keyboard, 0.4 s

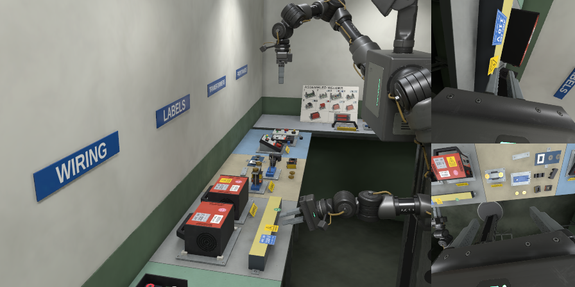R 288 253 1857, 0 100 0, 14 0 99, 110. L 233 662 1311, -90 36 25, -35 -93 10, 18. Base. Camera 1612, 0 28 96, 100 1 0

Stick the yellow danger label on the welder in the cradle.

L> a1 f23 w3
